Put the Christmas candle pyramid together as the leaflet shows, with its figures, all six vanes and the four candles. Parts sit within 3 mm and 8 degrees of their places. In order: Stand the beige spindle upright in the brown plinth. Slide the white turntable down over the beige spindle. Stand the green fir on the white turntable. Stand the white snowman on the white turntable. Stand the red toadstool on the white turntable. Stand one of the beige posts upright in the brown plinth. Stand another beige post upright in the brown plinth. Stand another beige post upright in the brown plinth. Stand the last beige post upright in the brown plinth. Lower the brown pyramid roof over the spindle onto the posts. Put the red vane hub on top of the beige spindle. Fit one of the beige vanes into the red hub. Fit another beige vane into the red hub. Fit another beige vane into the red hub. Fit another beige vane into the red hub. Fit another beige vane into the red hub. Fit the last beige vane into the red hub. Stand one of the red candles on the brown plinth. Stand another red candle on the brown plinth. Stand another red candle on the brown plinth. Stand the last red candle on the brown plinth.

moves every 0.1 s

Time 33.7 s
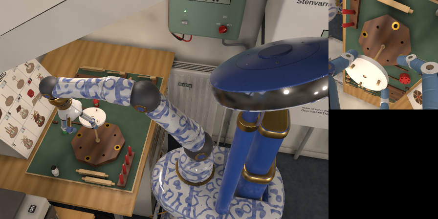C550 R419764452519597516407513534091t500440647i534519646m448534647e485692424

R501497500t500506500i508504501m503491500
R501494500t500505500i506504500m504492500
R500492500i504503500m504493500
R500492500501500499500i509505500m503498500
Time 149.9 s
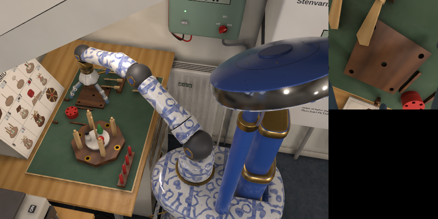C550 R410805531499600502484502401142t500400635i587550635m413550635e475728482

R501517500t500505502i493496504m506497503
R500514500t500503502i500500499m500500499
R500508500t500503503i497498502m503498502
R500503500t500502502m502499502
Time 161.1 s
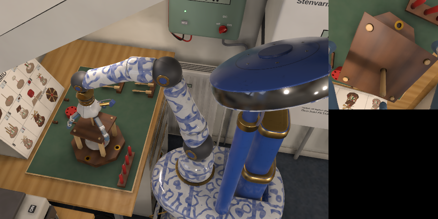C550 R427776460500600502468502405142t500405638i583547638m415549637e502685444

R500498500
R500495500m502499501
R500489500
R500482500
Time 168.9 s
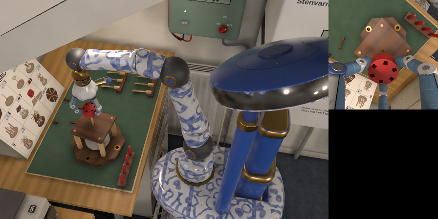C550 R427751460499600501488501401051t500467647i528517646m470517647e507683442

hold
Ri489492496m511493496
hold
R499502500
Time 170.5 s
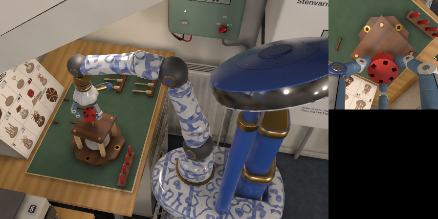C550 R427758460499600501488501401051t500466647i529516646m470517646e506683442

R500504500
R500505500
R500504500
R500504500
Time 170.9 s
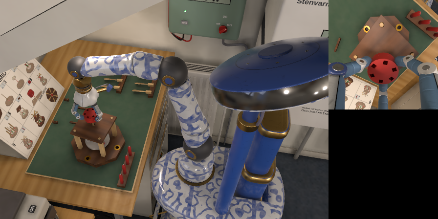C550 R427760460499600501488501401051t500466647i529516646m470517646e506684442

R500505500
R500505500
R500505500
hold
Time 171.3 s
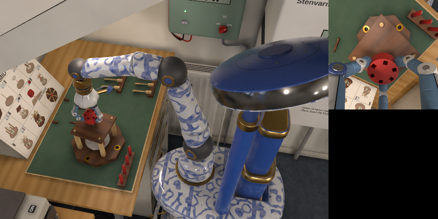C550 R427762460499600501488501401051t500466647i529516646m470517646e506684442

R500500500
Rt500509497i489494497m510494497
R500500500
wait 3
Ri490493497
Rt500504499i495497499m505497499
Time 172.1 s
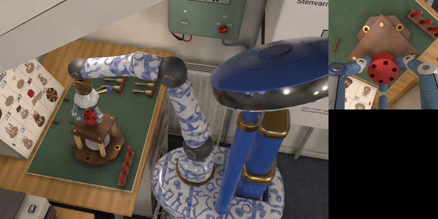C550 R427762460499600501488501401051t500466646i529516647m470517646e506684442

Rt500499500i500501500m500500501
Ri501501500m499500500
Rt500499500i501501500m499501500
Rt500498500i502501500m498501499
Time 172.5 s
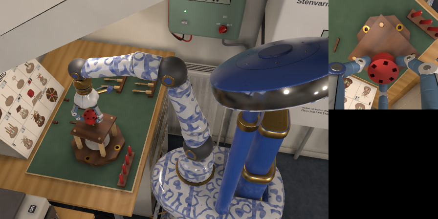C550 R427762460499600501488501401055t500465647i530518647m469518647e506684442

Rt500497500i503501500m497502500
Rt500495500i505503500m496502500
hold
hold
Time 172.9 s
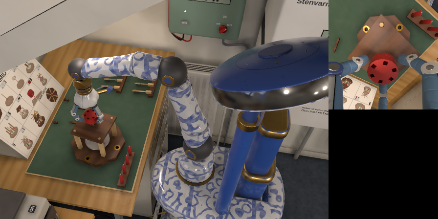C550 R427762460499600501488501401064t500460647i535520647m465520646e506684442

hold
R500498500
R500495500
R500490501500501499500
R501484502500503499500i499499500m501500500
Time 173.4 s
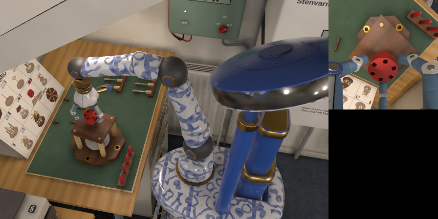C550 R427760460499600501487501401065t500459647i536521647m465520646e506684442

R502481507500509500500t500506500i494497500m505497500
R503481514500517500500t500512500i490494500m510494500
R505487526499524499500t500512500i489494500m510494500
R508497538499528498500t500512500i489494500m510494500
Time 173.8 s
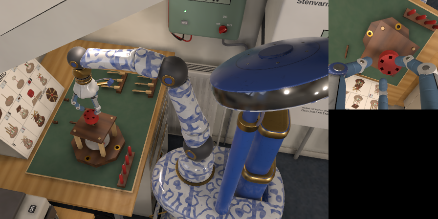C550 R428753464499600501471501404050t500468647i529517647m471516647e506684443

R510506547500529498500t500502499i497498499m503499499
R511513551501527499500t500506498i493496497m507496497
R512519555501525499500t500503500i497498500m504498500
R512522556501523499500t500502500i497498499m502499500
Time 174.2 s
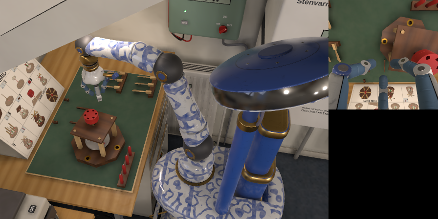C550 R432757487502600500432501426030t500477645i520512645m480512645e502687450

R512525555501522499500t500504499i494497498m505497499
R512526554501522499500t500499501i501500501m499501501
R512528553501521499500t500502500i498499500m502499500
R511530553501522499500t500498501i503502501m498501501
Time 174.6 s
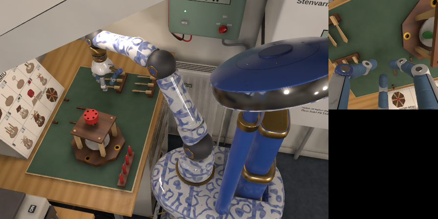C550 R435767507504600499415503448027t500478646i518510645m481511646e496693461

R511532550502522499500t500499501i502501501m499500501
R510534548502523499500i502501501
R509535544502525499500
R508536539502527499500
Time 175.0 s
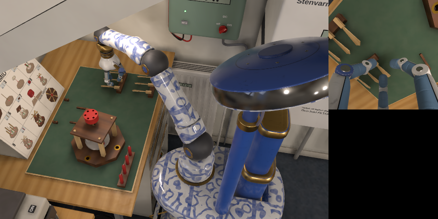C550 R439782531505600499402505483029t500477647i519511646m480511647e490704473

R507535530502525499500
R504532520502521499500
R502524511502514500500
R500515505502508500500
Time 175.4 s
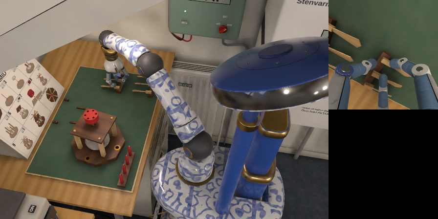C550 R441794540506600498401507512029t500477647i520511646m480511647e486713480

R500507501501503500500
hold
R500500500
hold
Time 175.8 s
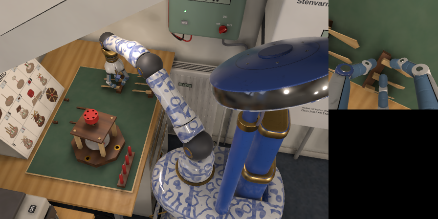C550 R441797541506600499402506517029t500477647i520511646m480511647e486713480

hold
R500502500
R500506500
R499511500
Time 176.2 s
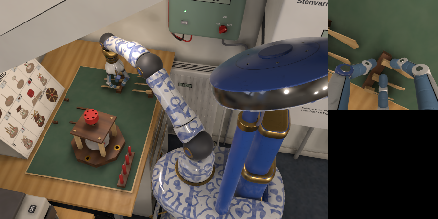C550 R441799541506600499402506516029t500477647i520511646m480511647e486714480

R499516500501500501500
R500515500
R500510499
R500505500
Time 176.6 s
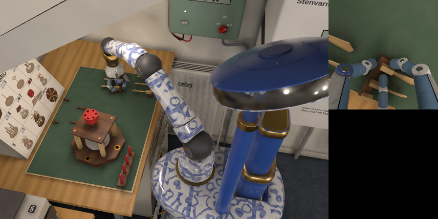C550 R441804541505600500402505517029t500477647i520511646m480511647e485715481

hold
hold
Rt500504500i497498500m503498500
Rt500506500i496498500m505498500
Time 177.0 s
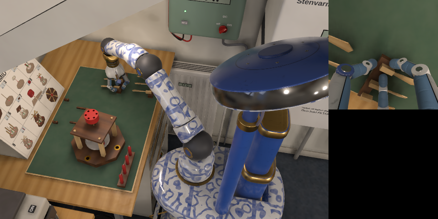C550 R441804541505600500402505517028t500478647i519511646m481511647e485715481

Rt500506500i496498500m505498500
Rt500506500i496498500m505497500
Rt500506500i496497500m505497500
Rt500506500i496497500m505497500
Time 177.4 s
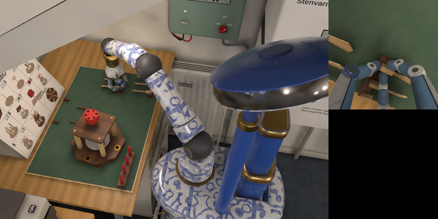C550 R441804541505600500402505517013t500487647i514508647m487508647e485715481

Rt500506500i496497500m501499500
Rt500502499i498499499m503498499
Rt500505497i494497497m507495496
Rt500508495i490495494m512493493
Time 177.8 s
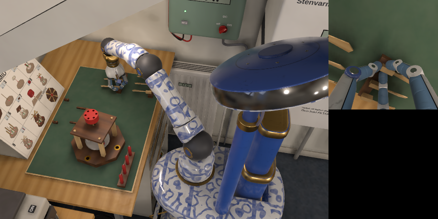C550 R441804541505600500402505517010t500489647i513506647m488506647e485715481

Rt500509495i489495494m512494493
hold
hold
Rm511496495
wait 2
R499499500
R499496500
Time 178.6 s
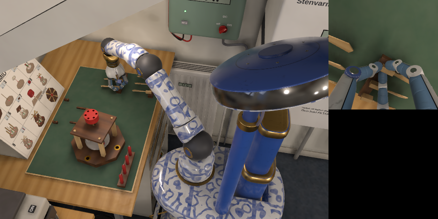C550 R441804541506600500402505517008t500490646i512506646m489505646e485715481

R499493500
R499491500
R499492500i489496494m512497494
R500493500t500504498i488496494
